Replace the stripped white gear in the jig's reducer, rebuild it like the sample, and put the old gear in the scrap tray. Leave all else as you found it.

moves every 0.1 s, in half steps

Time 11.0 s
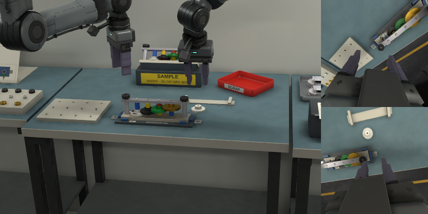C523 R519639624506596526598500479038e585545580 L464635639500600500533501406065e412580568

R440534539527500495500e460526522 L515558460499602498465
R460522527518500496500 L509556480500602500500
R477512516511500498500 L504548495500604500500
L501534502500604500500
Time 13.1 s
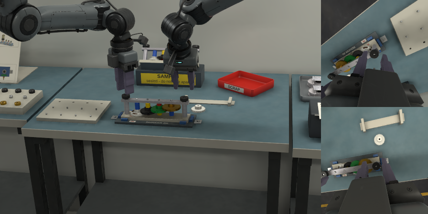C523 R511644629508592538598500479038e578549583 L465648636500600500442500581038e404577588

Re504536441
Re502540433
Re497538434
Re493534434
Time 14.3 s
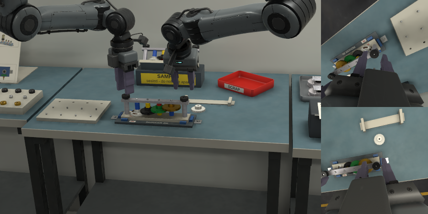C523 R511644629508592537598500478038e567570545 L465648636500600500442500581038e404577588

R500500500502500499500e461520458
Re457518461
Re451516462
Re445516463
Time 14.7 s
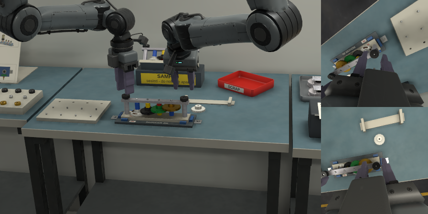C523 R511644629508592538598500478038e557575535 L465648636500600500442500581038e404577588

R500500500e456512473
Re479506489
hold
hold
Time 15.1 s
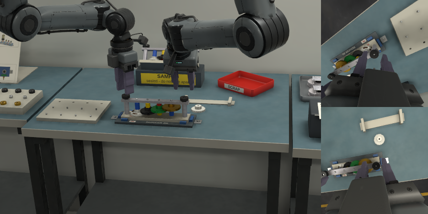C523 R511644629508592538598500478038e550576532 L465648636500600500442500581038e404577588

hold
hold
R500500500500502500500
R501500502499506503500
R504500502500516504500
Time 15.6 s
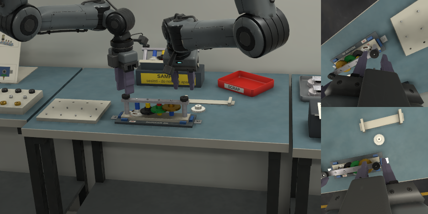C523 R511644629509592538597501476038e550577532 L465648636500600500442500581038e404577588

R505500504501526509500e495502503
R506500506500536512500
R509502506499544514500e485504507
R508502505500552516500e485504507
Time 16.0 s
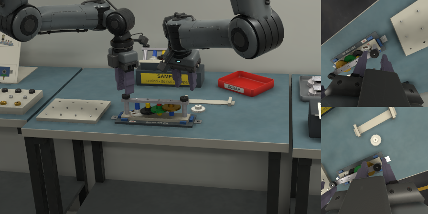C523 R512644630510593535587509452038e547577533 L465648636500600500442500581038e404577588

R510502505502560518500e482504509
R508502505501568521500e479506508
R508504505500574523500e476506510
R507504503500580523500e474506511
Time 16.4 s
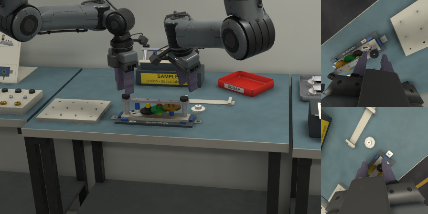C523 R514645631512595530550520416038e543578534 L465648636500600500442500581038e404577588

R507504500500584523500e474504511
R504504500500586523500e472504512
R502504496499588522500e471504513
R500504496499590522500e472504512
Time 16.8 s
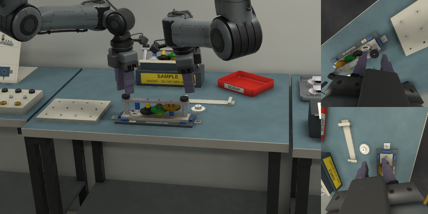C523 R516646631512597521484523404038e536579537 L465648636500600500442500581038e404577588

R499506494498590520500e472502512
R498506492497588518500e472502512
R493504493497584518500e474502511
R492506491496582516500e476502510
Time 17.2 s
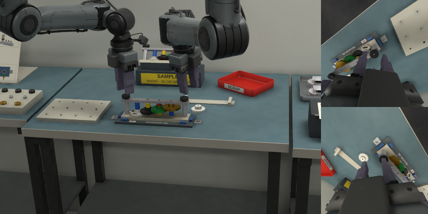C523 R515647629509599512425515435038e530580539 L465648636500600500442500581038e404577588

R490506492494576513500e477500512
R490504492493570511500e478498511
R489502493495562510500e481500507
R489502490495554508500e483500506
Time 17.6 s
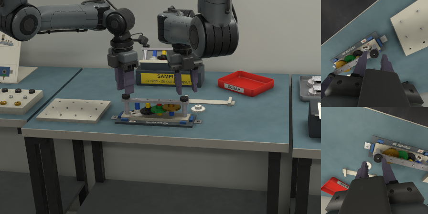C523 R512648628504600504401504483038e525580541 L465648636500600500442500581038e404577588

R490502492494546506500e487500506
R492502495496536505500
R493502497498526504500
R495502496497516502500
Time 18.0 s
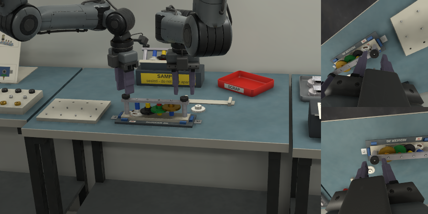C523 R511648626500600501401500512038e522580542 L465648636500600500442500581038e404577588

R499500498
hold
hold
R500502500 L500502500
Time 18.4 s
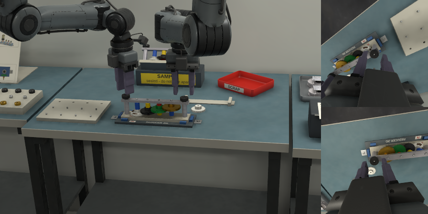C523 R510648626500600500401500515038e522580543 L465648636500600500442500581038e404577588

R500510500 L500510500
R501520497 L499520498
R501524497 L497524499
R501522497 L499522498
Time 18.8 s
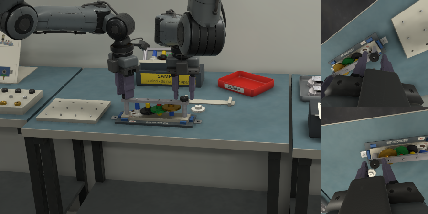C523 R511652626500600500401500515038e519579542 L465653635500600500442500581038e401577591

R500512500 L500512500
L500504500
hold
R500500500500500500477 L500500500500500500477
hold
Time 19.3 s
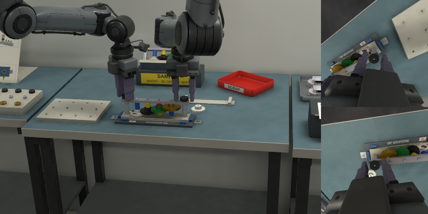C523 R511653626500600500401500515038e517579542 L465654635500600500442500581038e400576591

hold
hold
hold
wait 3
R501500502500452500500 L500500500500452500500
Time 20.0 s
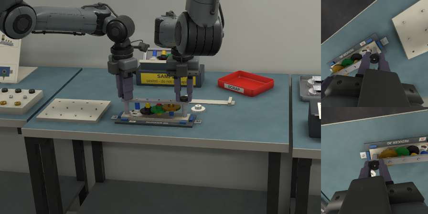C523 R510653626500600500401500515025e517579542 L465654635500600500442500581025e400576591

R501500502502404499500 L501500502500404500500e515516444
R502500499502388499500 L503500501500386500500
R502500499500386500500 L501500502500386500500
R500500500500384500500 L500500500500386500500
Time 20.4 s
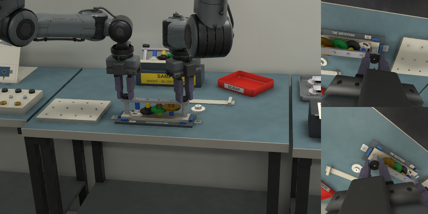C523 R511653626500600500420500441025e523580540 L465654635500600500401500516025e404579580

R500500500500384500500 L498500501500386500500
R500500500500386500500 L498500501500388500500
R500500500500386500500 L498500501500386500500
R500500500500386500500 L498500501500386500500
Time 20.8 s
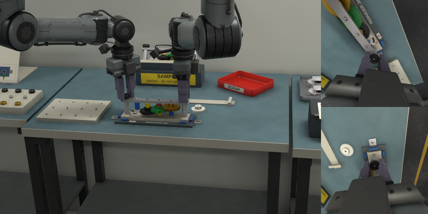C523 R510653626500600500494500400025e528580539 L465654635500600500425500434025e405580572

R500500500500386500500 L498500501500388500500
R502500499500386500500 L498500501500388500500
R502500499500386500500 L497500499500386500500
R502500499500386500500 L497500499500386500500
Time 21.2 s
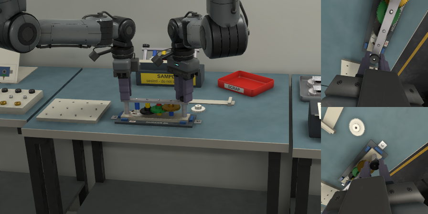C523 R510653626500600500572500431025e531580540 L466654635500600500502500400025e408580568

R502500499500386500500e526498527 L497500499500388500500
R502500499500386500500 L497500499498388501500
R503500501500386500500 L498500501498388501500e531498493
R502500499500386500500 L497500499500386500500
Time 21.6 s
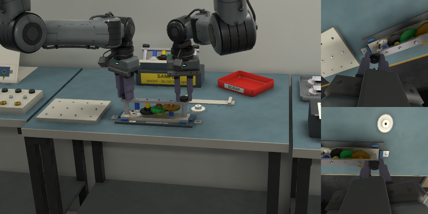C523 R510653626500600500599500511025e537579547 L465654636500600500577500436025e412580566

R502500499500386500500 L497500499500386500500
R503500501500386500500 L499500498500388500500
R503500501500386500500 L500500500498388501500
R503500501500386500500 L500500500498386501500
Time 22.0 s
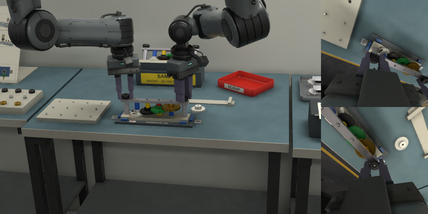C523 R510653626500600500556500583025e546577556 L465654636500600500598500518025e421579565

R502500499500386500500 L499500498500386500500e536494497
R502500499500384500500 L500500500500388500500e511498498
R500500500500386500500 L500500500500388500500e497500502
R500500500500386500500 L500500500500388500500e500500500
